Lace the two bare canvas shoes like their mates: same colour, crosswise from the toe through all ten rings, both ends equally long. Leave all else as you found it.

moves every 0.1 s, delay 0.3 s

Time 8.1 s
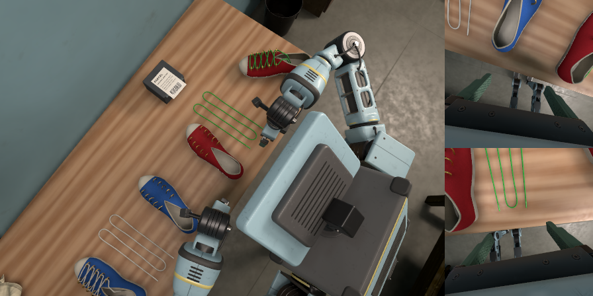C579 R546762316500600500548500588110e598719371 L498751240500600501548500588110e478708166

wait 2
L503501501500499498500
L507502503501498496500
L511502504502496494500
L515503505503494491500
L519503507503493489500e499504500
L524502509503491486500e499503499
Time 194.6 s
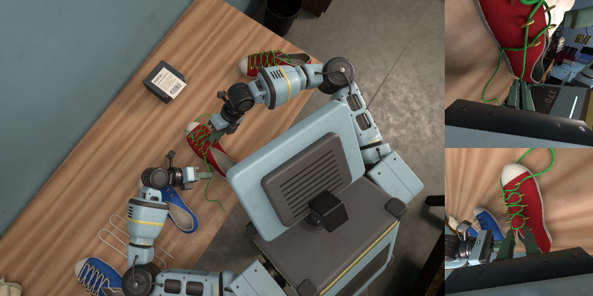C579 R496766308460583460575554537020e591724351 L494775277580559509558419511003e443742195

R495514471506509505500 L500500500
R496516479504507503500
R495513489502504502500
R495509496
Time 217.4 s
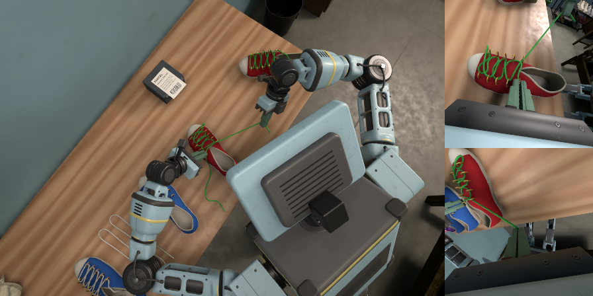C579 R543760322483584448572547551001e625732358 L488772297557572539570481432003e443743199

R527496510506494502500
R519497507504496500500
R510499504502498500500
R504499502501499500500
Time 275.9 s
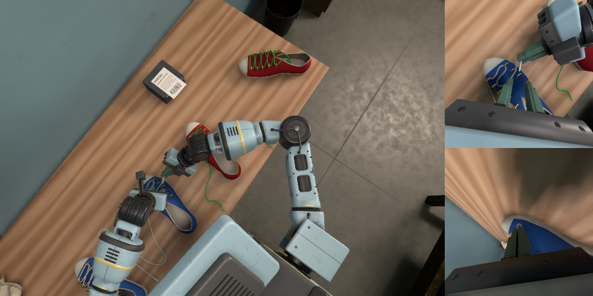C579 R450781278436569465577552462002e561737308 L449766263509595530599494487026e424715171

Re499489500
hold
hold
hold
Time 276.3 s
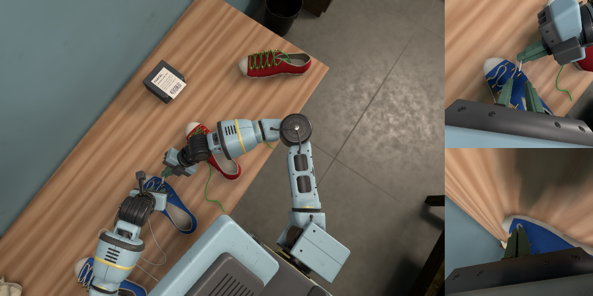C579 R451781278436569465577552462002e560730308 L449766263510595530599494487026e424715171

L500501500500500500494
R500501499499502501500
R500503498497504502500
R501504497495506503500 L500501501501500500500
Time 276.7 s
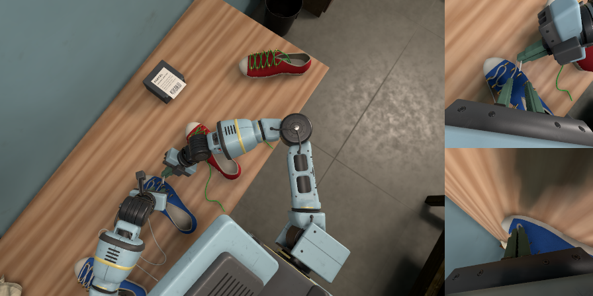C579 R451781278436569465577552462002e559729308 L449766263510595530599494487024e424715171

R502504495493508504500 L500502501502501500500
R501503494494507503500 L500502500503501499500
R500501493496504502500 L500502500504501499500
R499499493497501500500 L500503500505501499500
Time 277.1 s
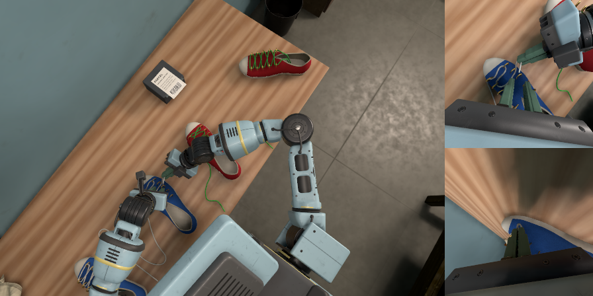C579 R451782277431565467572552454002e561730308 L449766263510595531599494486020e424716171

R499500494497499498500 L500503500505501499500
R499500495494497496500 L500503500505501499500
R500500495491495494500 L500503500504501499500
R500501495488493492500 L500503501504501500500
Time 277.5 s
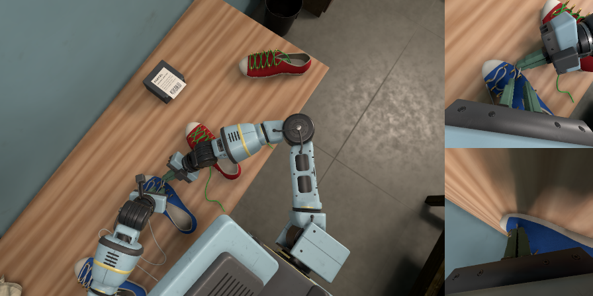C579 R451782274429561466568550447002e562730308 L449768263511592537599494484020e422718169

R500501495487492492500 L500502501504501500500
R501500495487493492500 L500502500
R501500495488493492500 L500502500502500499500
R500500496489494494500 L501501500502500499500
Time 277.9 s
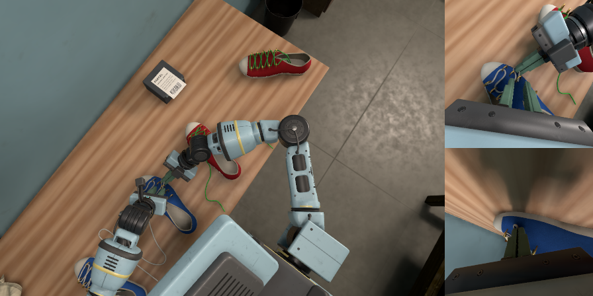C579 R451783272438562451577535447002e559734308 L449769264513589543598494482020e419720166

R500500496491495495500e488504498 L500501500502501500500
R500500498494497496500
R500500499497498498500 L500501500
R500500500499499499500
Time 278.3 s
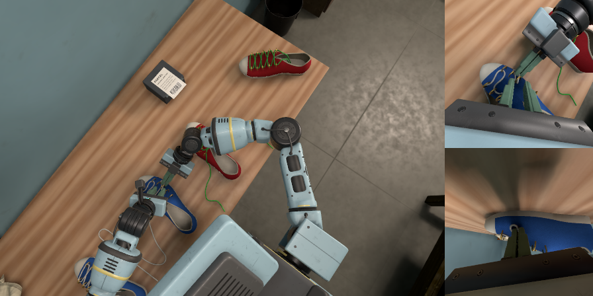C579 R451782270450557435585517450002e554739307 L449769264514588546598494482020e418721165

hold
hold
hold
hold
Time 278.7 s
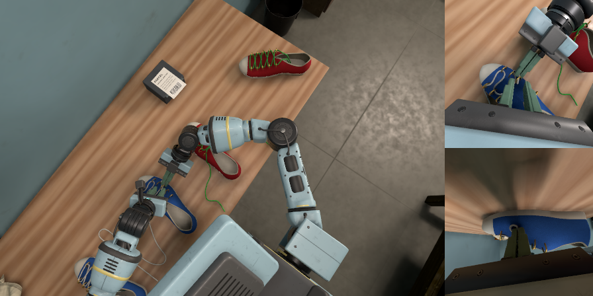C579 R451782269454556431587512452002e551740307 L449770264514588546598494481020e418721164

L500500500503499499489
L500502500506499498500
L499504500509499497500
L499505501512498497500
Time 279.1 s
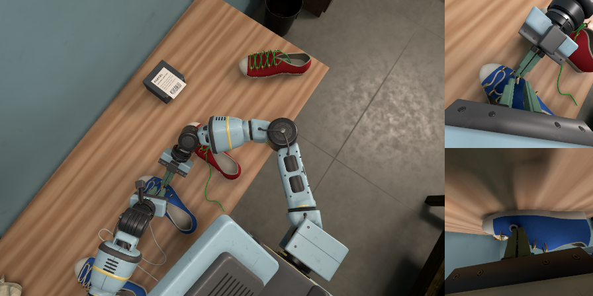C579 R451782269454556431587512452002e551740307 L449770264514588546598494481020e418721164

L500505501514498496500
L500505500514498496500e491513482
L500504500512498496500
L501503500509499497500
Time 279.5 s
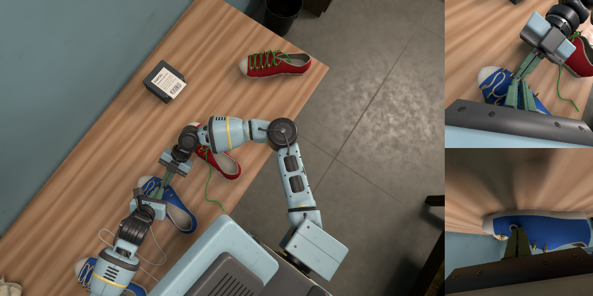C579 R451782269454556431587512452002e551740307 L449772264516578560598493483008e415725159

L501503502506500498500
L500503503503500499500
L501504504
L501504504
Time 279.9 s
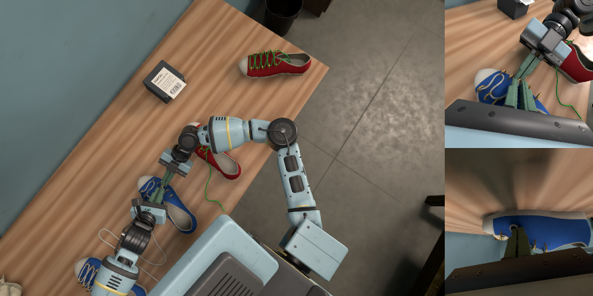C579 R451782269454556431587512452002e551740307 L449773264519567572598490484008e412731152

hold
hold
L500500500500500500492
hold
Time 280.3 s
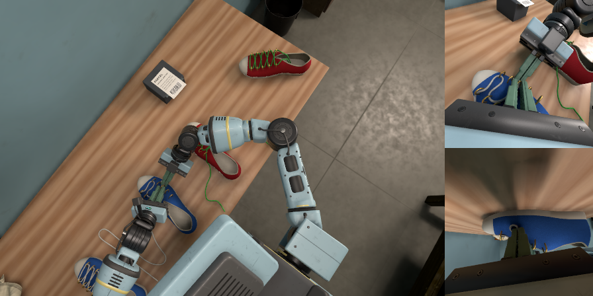C579 R451782269454556431587512452002e551740307 L449775266519565573598490483008e412733153

hold
L500500500
hold
hold
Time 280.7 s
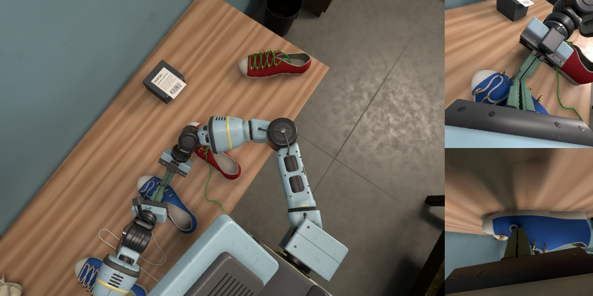C579 R451782269454556431587512452002e551740307 L449775266519565573598490483003e412733153

R500500500499500500510
R500500500499500500506
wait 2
R502499501 L500499499499499500500
R504496505 L500497497496499501500
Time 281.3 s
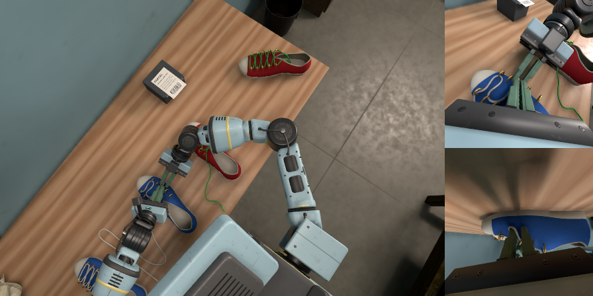C579 R451782269454556431587512452010e551740307 L449775266519565573598490483003e412733153

R505491507 L500495495493498502500
R505487506 L501493493490497502500
R503481499501500500513 L500491492489498502500
R499474490 L499488491491499501500
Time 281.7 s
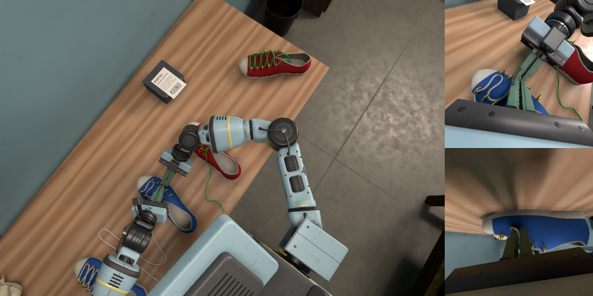C579 R451781270454556431587512452005e552740307 L449774265518567572598490484003e412732153

R496474485 L497484489494501500500e501483498
R495479485 L495480489497503500500
R495487488 L494482491498504500500
R496497492 L496487495499503500500
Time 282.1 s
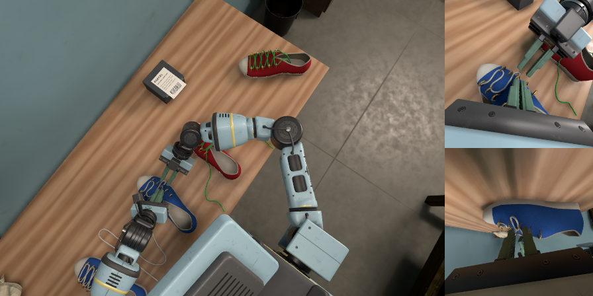C579 R453773270454556431587512452018e554736307 L449770262514577562599491489003e413725155

R497502496 L497492498
L499497499500501500500
hold
R500500500
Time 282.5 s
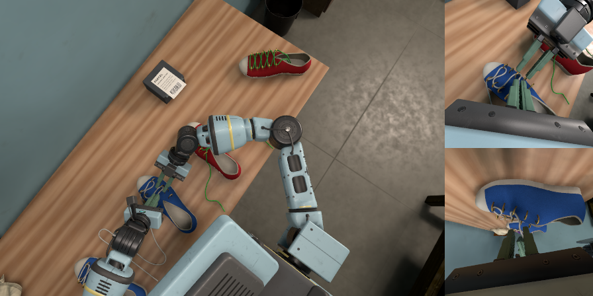C579 R451767265454556432587512452018e552733307 L447763258517579558598491485003e413721152

hold
R500501499499501500496
R499501499499503500500
R498502498500506500500e506495501
R498503496500509500500
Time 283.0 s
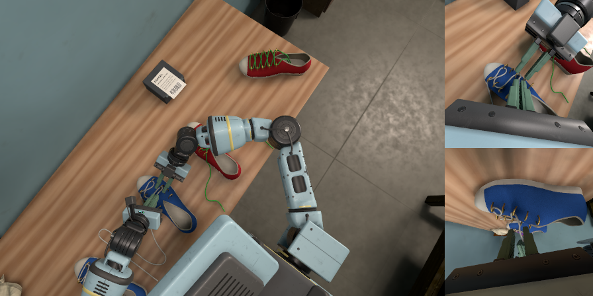C579 R450768264454556431587512452018e551733307 L447762258517579558598491484003e413720152

R498503495499511500500
R498503496499510500500 L500499500
R498502497499508501500
R498501498499505501500
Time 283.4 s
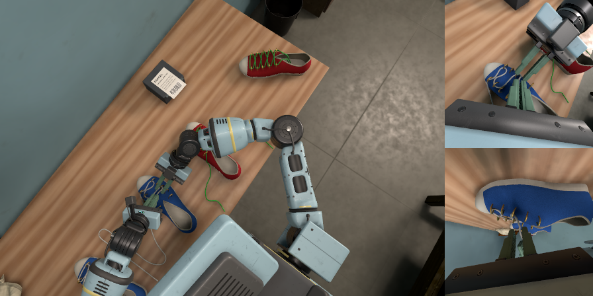C579 R450769263448556435582512444014e553732307 L447762258517579558598491484003e413721152

R499501499500502500500
hold
hold
R500500500500500500486
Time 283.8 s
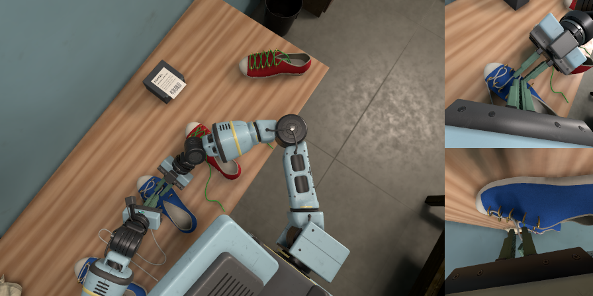C579 R449770262440554441574511434014e556731308 L447762258517579558598491484003e413721152

hold
hold
R500500500
hold
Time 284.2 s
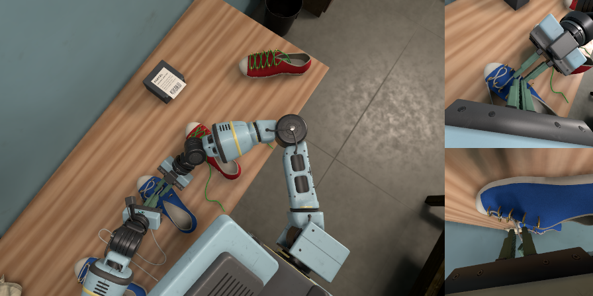C579 R449770261440555442574511434008e556731308 L447762258517579558598491484003e413721152

hold
L500500500500500500510
L500500500500500500507
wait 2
L500499499
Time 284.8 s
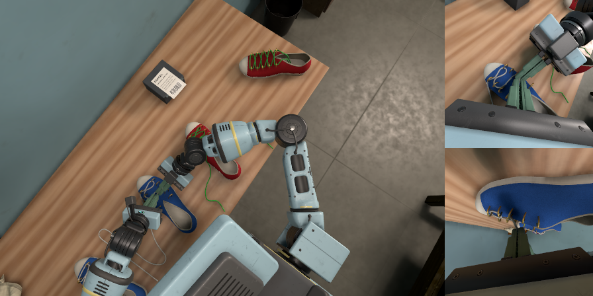C579 R449770261440555442574511434001e556731308 L447762258517579558598491484006e413721152

L499497498
L498493495
L497490492499500500500
R499500500501499500500 L497491491498500498517
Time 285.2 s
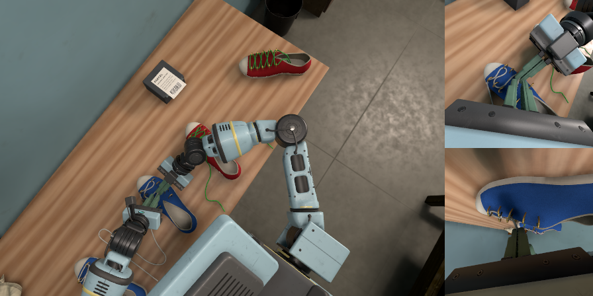C579 R449770261440555442574511434001e556731308 L447762257517579558598491484009e413721152

R499500500503497501500 L497497492497501495500
R497500499505493502500 L496503494496501492500
R495501499508489503500 L495505495496501491500
R494501500510487503500 L495506495495502491500
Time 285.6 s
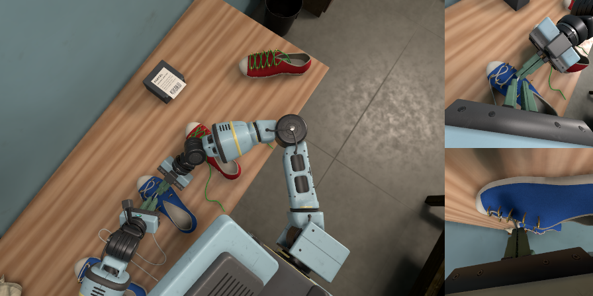C579 R449770261440555442575512434001e556731308 L446758254518580557598489484009e412719149

R494501499510486503500 L495506496495502490500
R494500499510485504500 L496506496495501490500e499509500
R494500499511485504500e482495496 L496507495495501491500e500507501
R494499499511486504500e481492495 L496506495495502491500
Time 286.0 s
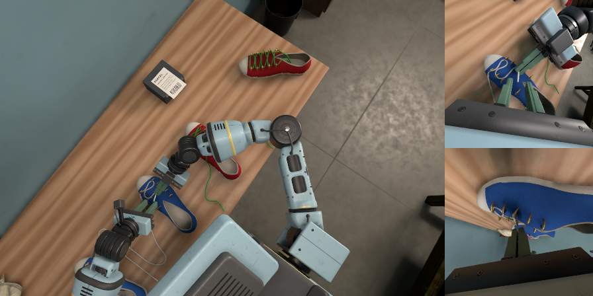C579 R447770261447560440583522448001e551731307 L444760252529581551596476483026e411724148

R494499499511486504500 L496506495495502491500
R494502499511485503500 L496508495495501491500
R493500500511485504500 L496506496495501490500
R494501499511486504500 L496506495495502490500
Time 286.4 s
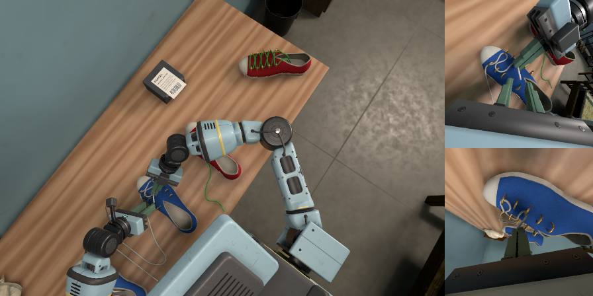C579 R444770261457566439590533473001e543730305 L442762250543579544590461483026e411728149

R494500499510486504500 L495506495495502491500
R494500500510485503500 L495506496495501491500
R494500500511485503500 L496506496495501491500
R494500499511486504500 L496506495495502491500
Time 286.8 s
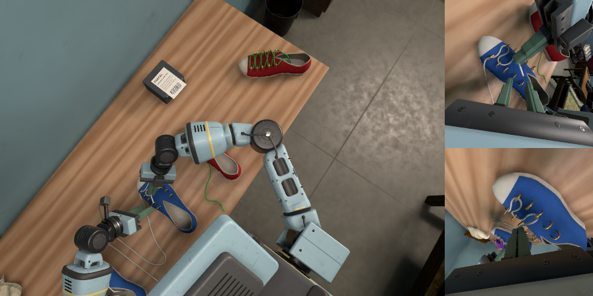C579 R441770261467574442591541500001e535729302 L440765248555575537583447485026e411733150

R494500499511486504500e486491492 L496506495496502491500
R494501499511486504500e484490491 L497506496496501492500
R494500499511486504500 L498506497496501494500
R494501500510487503500 L501506499497501496500
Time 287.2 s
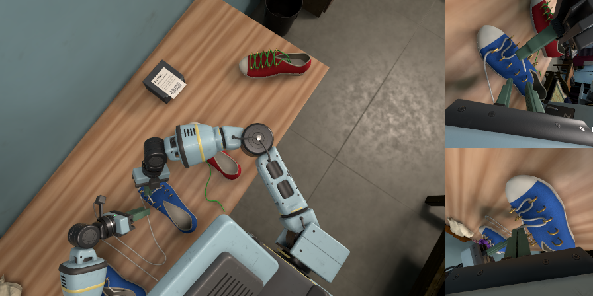C579 R439770261475582448586543527001e528727299 L438768246566569530574434487026e412737153

R495502500508489502500 L505508501498500497500
R497504500506492502500 L506506502
R499508499 L505504502
R500509500 L503503501
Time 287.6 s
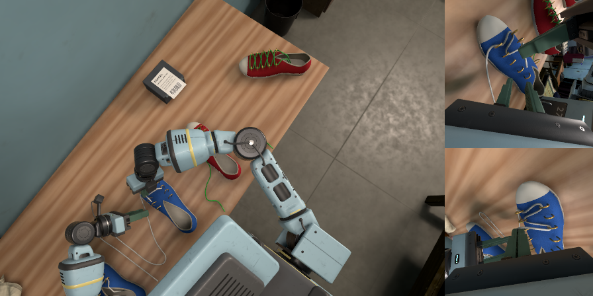C579 R436770261481588457575541552001e522723295 L437770244573564525567427490026e413740155

R500505500500500500500
hold
hold
hold
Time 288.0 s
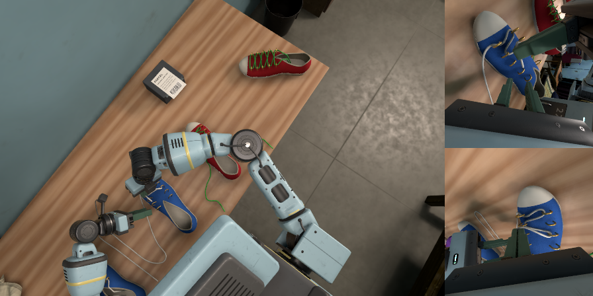C579 R435773261482590461570540559001e520724294 L439772245574563525566426490026e414741155

R501501500498502499500 L500500500500500500494
R501502499497504498500
R502502499496506496500 L501500500
R503502499495507495500 L501501501
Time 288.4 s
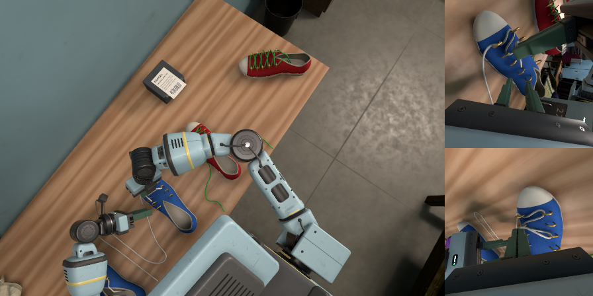C579 R435773261482590461570540559001e520724294 L440772245574563525566426490026e414742155

R504503498496505497500 L501501501501500500500
R505503496498503499500 L501501501
R505502495499503501500 L501501500
R504501496499503504500 L502502500
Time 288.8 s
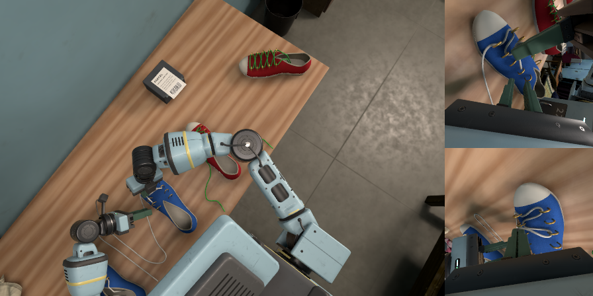C579 R436774260484589457577539551001e520726295 L440772245574563525566426491020e414742155

R503500497499505509500
R502500498500507513500 L501501501
R502499498500508515500 L502501501
R503499498499508515500
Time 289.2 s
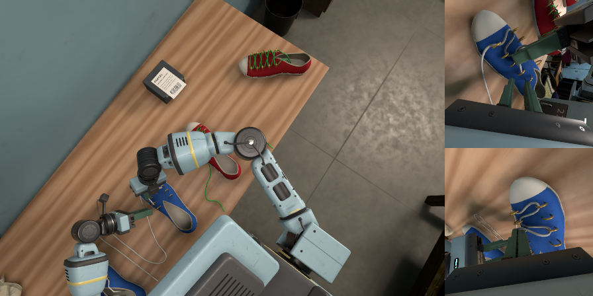C579 R438775259481588456579541547001e524726297 L440773245574562526566426490020e414742155

R503499498499508515500e526502510 L501501500
R502499498499508515500 L500501500501499500500
R502498497499507513500 L500500500
R502498498499505510500 L501500500500500500500
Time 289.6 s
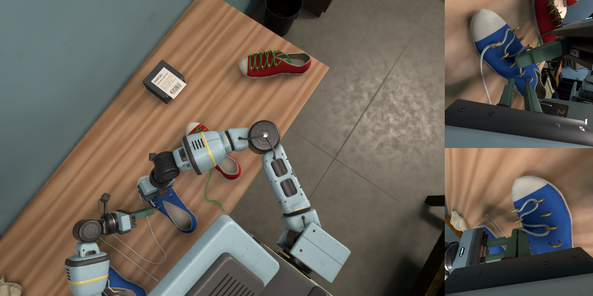C579 R439775257457580459572558537001e535728302 L441773246574563526566426490020e414743155

R501499499499503507500
R500500499500502504500
hold
R500500500 L500500500
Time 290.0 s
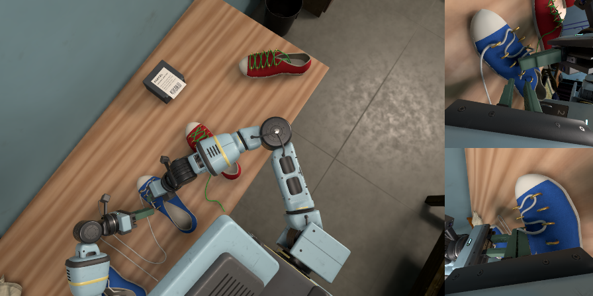C579 R440775256438569463563572529001e544729305 L441774246574562526566426490020e413743155

hold
hold
hold
hold
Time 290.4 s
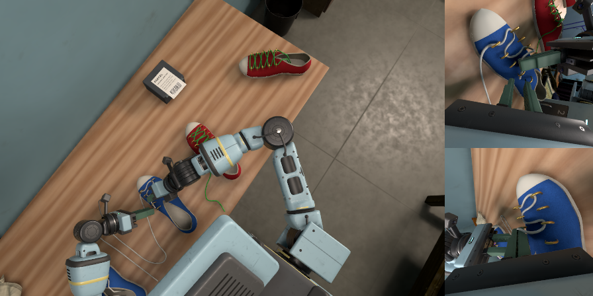C579 R440775256435567464561574528001e545730306 L441774246574562526566426490020e413743155

L501501501501501498489
L502502501501502495500
L503503501501503494500
L503503501502503493500
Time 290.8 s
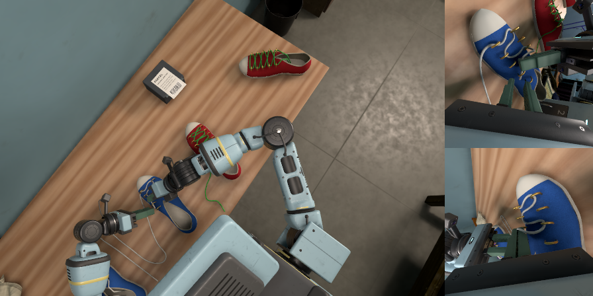C579 R440775256435567464561574528001e545730306 L441774246574562526566426490020e414743155

L504504501502502495500
L505504501501501497500
L505503502
L504502502
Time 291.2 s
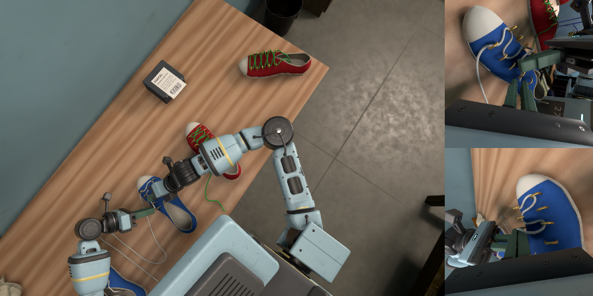C579 R440775256435567464561574528001e545730306 L442775246579556525560422486009e415747157

hold
L501501500
L500501500500500500491
L500500500
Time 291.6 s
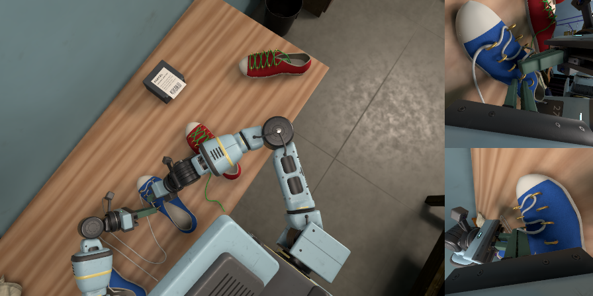C579 R440775256435567464561574528001e545730306 L444776247581553524557419484009e416749158

hold
hold
hold
hold
